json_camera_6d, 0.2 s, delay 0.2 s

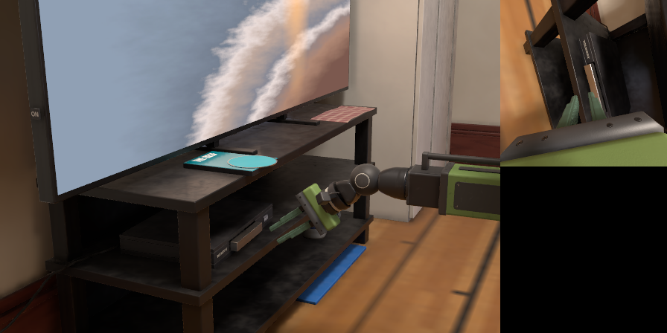R 71 162 1553, -76 52 40, -53 -84 7, 24. Camera 911, -2 -97 -25
{"arm": {"position": [0.071, 0.162, 1.553], "rotation": [-0.373, 0.158, -0.914, -0.534, -0.842, 0.073], "gripper": 0.024}}

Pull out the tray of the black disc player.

{"arm": {"position": [0.016, 0.161, 1.576], "rotation": [-0.461, 0.151, -0.874, -0.516, -0.847, 0.126], "gripper": 0.024}}
